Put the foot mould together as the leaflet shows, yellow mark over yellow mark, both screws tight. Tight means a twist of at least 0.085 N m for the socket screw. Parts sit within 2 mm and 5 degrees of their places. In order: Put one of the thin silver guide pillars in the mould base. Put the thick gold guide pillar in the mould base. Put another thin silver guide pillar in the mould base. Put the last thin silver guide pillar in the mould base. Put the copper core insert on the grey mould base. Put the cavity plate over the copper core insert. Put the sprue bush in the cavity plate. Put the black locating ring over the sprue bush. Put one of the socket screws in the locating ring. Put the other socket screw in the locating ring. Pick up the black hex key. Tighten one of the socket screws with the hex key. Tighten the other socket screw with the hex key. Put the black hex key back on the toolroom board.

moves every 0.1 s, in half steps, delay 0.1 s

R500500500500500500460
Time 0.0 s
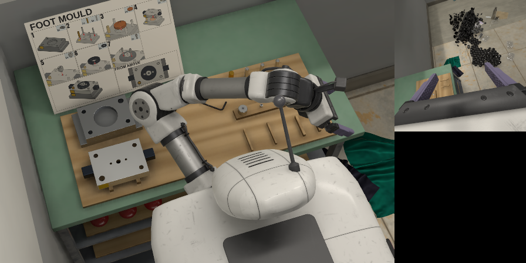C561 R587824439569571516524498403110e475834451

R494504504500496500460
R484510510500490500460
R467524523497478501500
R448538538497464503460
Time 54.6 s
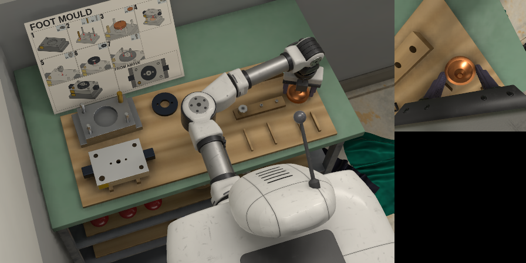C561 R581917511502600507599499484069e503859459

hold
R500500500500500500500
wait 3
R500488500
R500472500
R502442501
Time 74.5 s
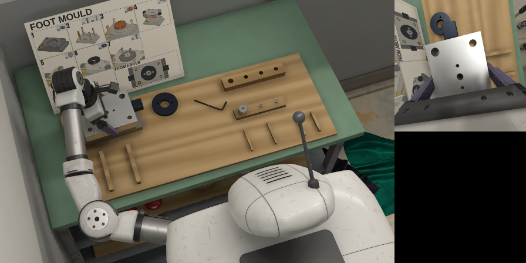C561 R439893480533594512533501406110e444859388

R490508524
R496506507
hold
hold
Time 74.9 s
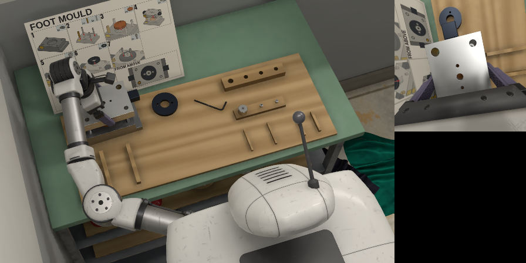C561 R437895487532594513533501406110e445859396

hold
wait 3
R501488498
hold
hold
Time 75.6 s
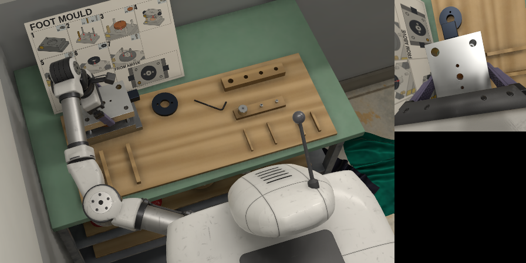C561 R437895487532594513533501406110e445859396

R499490497
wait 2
R501494498501502498500
R499498497
R498500499
R498500499
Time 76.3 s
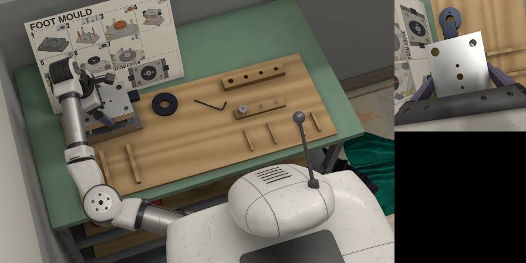C561 R437896487533594513532501405110e445860396

R501500498
R501500498
R501498498
hold
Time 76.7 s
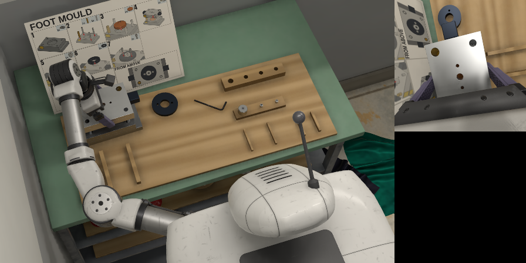C561 R437898487533594513532501405110e445861396

hold
hold
R501500498
R501510498
R499524497
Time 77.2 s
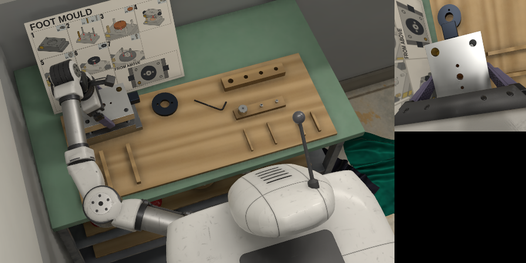C561 R437898487533594513532501405110e445861396

R498528499
R501526498
R501520498
R501506498
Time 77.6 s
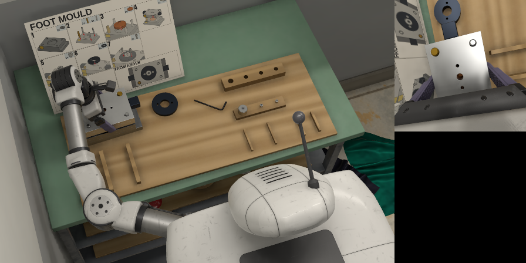C561 R437905487533594513532501405110e445865395

hold
hold
R503502499502500501510
hold
hold
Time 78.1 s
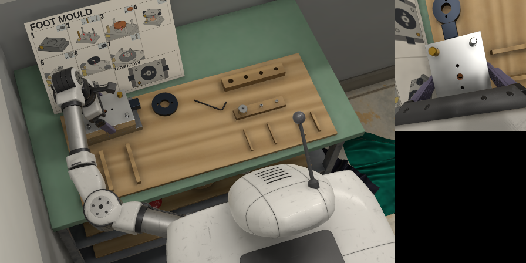C561 R437907487533594513533501406110e445865395

hold
R501500498
R501498498501502498500
hold
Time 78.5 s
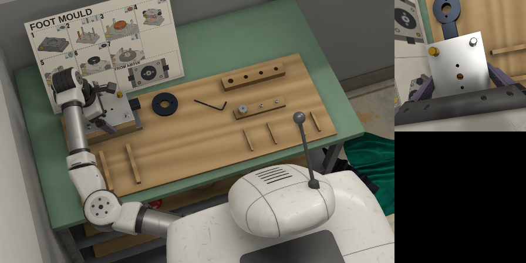C561 R437907487533594513533501406110e445865395

hold
R501494498
R501486498
R501474498
R501458498
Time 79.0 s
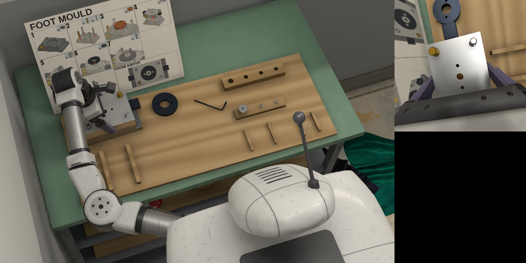C561 R437906487534593513533501405110e445865395

R501448498
R501442498
R501448498
R499462497
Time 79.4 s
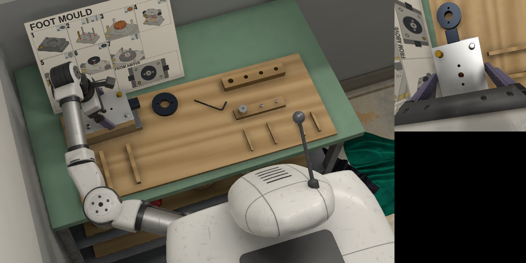C561 R437899487534593513532501405110e445862396

R498484499
hold
hold
hold
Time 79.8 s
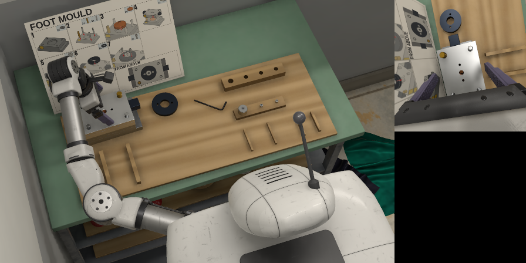C561 R437893487534593513532501405110e445859396

hold
hold
hold
R500502500
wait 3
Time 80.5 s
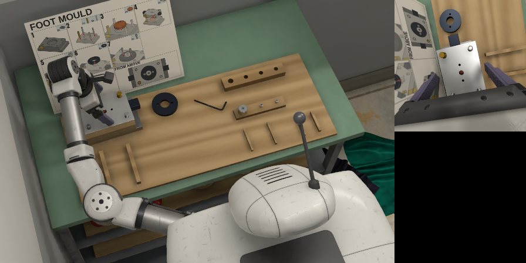C561 R437894487534593513532501405110e445859396

R506492502500498500460
R516484503502494501460
R541484505505486497460
R567490507506478496500
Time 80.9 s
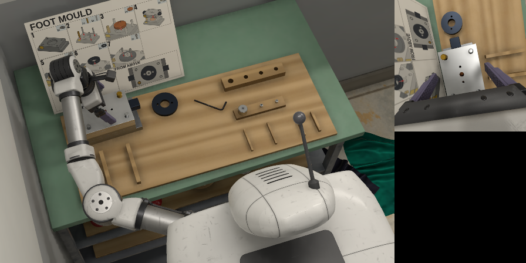C561 R439892488533593514535502406110e445858396

R596500510509468492460
R611504513509462490460
R620508512511460491470
R622508512511458491500
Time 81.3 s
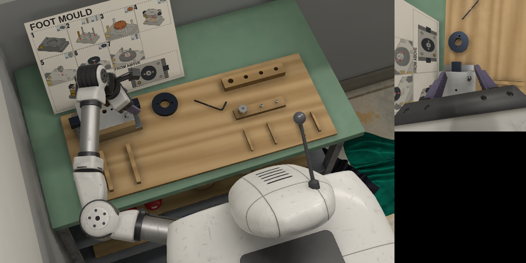C561 R458892490533590527555505417058e444862388

R625510511511458491500
R625510511512458489500
R625510511514458490500
R622510512514458490500
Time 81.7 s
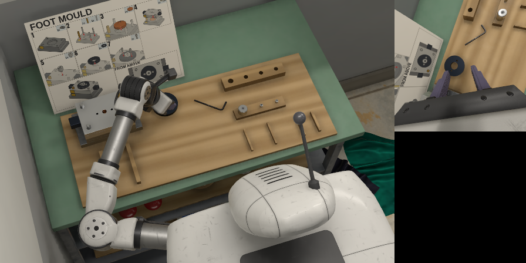C561 R483894492528586543577507436050e443865382

R622508512511458491500
R623508510511458491500
R623508510511458491500
R621508510512458489500e518500588
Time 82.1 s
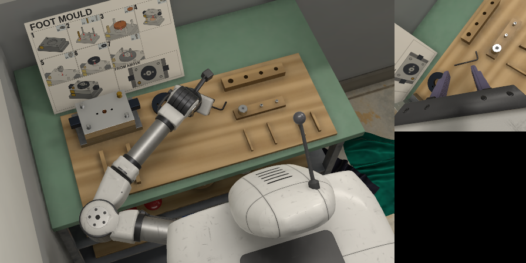C561 R508896494518580557592506462050e443862387

R619508509512458489500
R615510508512460489500
R592522507511468493500
R566536505508476496500
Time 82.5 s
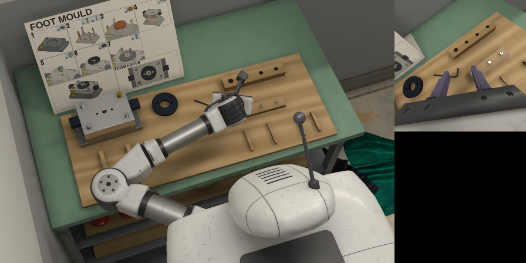C561 R531897496507574567599501488050e449862407

R535538503503486497500
R515530501
R500518500
hold
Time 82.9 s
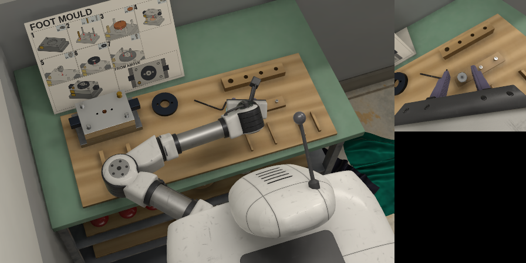C561 R538904496502573568600499497050e454866418

hold
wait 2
R500506500
R500516500
R498532499
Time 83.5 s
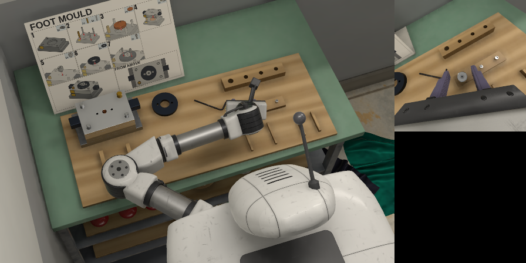C561 R538906496503573568600500497050e454867418

R498540499
R498538499
R500526500
R500512500
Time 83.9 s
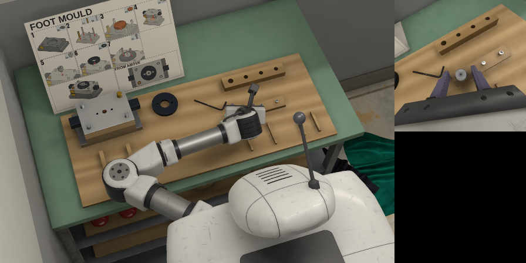C561 R537913496503573568600500497050e454871417

hold
hold
R500500500500502500460
R500500500500502500460
R500500500500500500460
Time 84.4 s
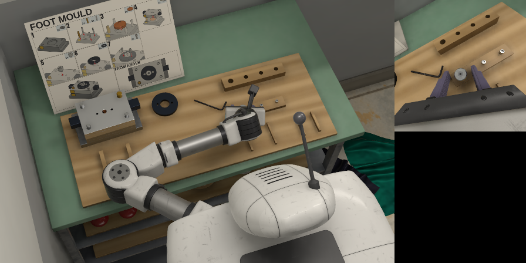C561 R537914496503573568600500496050e454872417

hold
R500500500500500500464
hold
hold
hold
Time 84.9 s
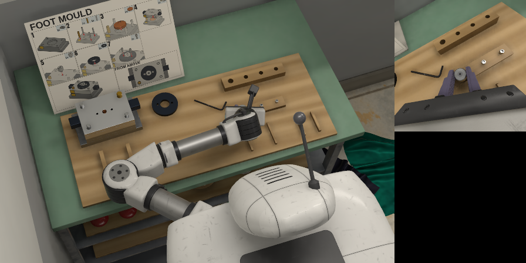C561 R537913496503573568600499496027e454872417

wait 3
R500490500
R500474500
R500446500
R498422499e501450504
R494404498500498500500
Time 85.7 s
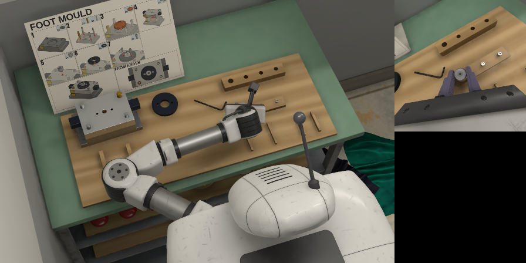C561 R537909496503573568600499496027e454869417

R482398498500496500500
R446416497500488500500
R407442495500480500500
R379472492500474500500
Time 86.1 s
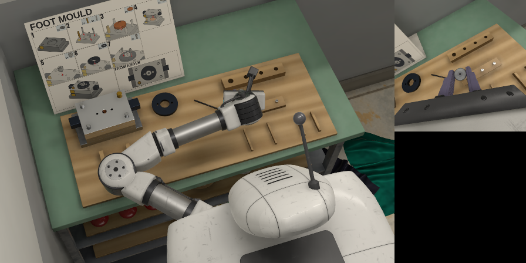C561 R533890496501573568600500500027e452858415

R366488492500472500500
R364498492500472500500
R364498492500472500500
R365498490502472501500
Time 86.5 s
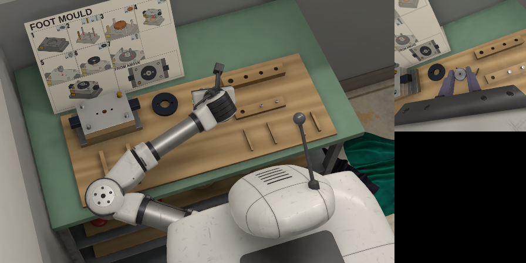C561 R507886494488573567598499518027e446859398

R363498489501470503500
R363498489499470502500e492498434
R363498489500470500500
R365498490500472500500
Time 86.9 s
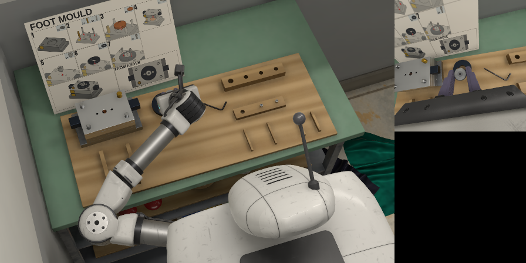C561 R480886492475573564593500537027e443861383

R365496488500472500500
R365498488499472502500
R370500487502472501500
R390514489502476501500
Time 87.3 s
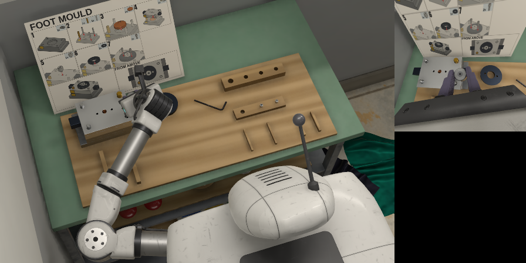C561 R452885490463573558584499554027e443861373

R416526492500482500500
R453532497499490502500
R482530498
R498518499
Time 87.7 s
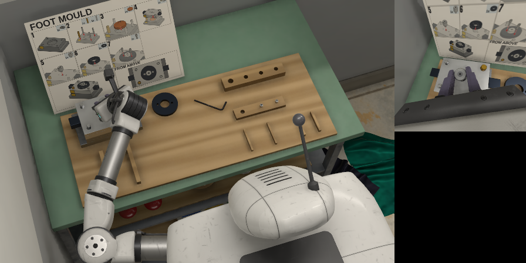C561 R434890488456573552576499565027e443864371

hold
hold
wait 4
R500504500500498500500
R501510498501498498500
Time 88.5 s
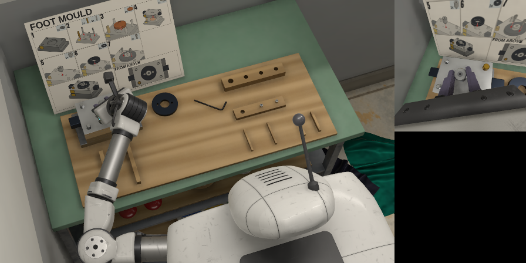C561 R434892488455573552576500565027e443865370

R503514499
R501514498
R500512500
R500514500
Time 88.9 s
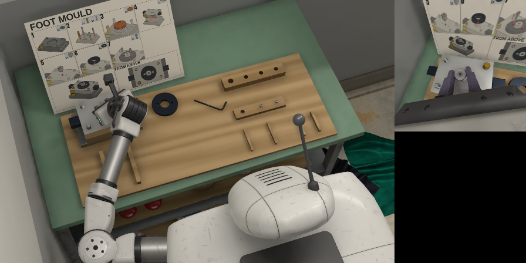C561 R434894488456573552575499566027e443867370

R500514500
R500514500
R500510500
hold
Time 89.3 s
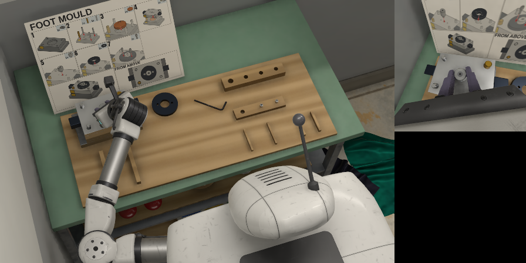C561 R434897488456573552575499566027e443868370

hold
hold
R500500500500500500517
hold
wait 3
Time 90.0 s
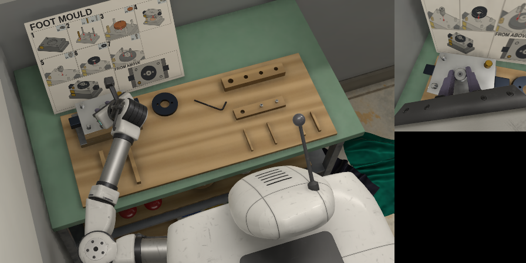C561 R434898488456573552575499566031e443869370

hold
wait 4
R500488500500500500540
R502472501500500500540
R502446501500500500540
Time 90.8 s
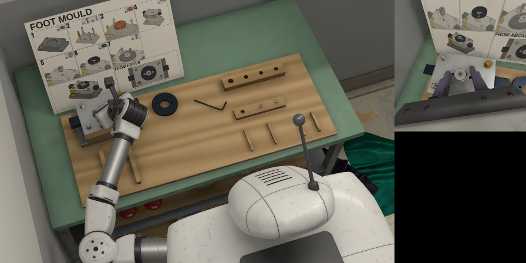C561 R434897488456573552575499566044e443868370

R508432502500500500540
R536446514500506500540
R571478527502512501527
R601512539501518503500
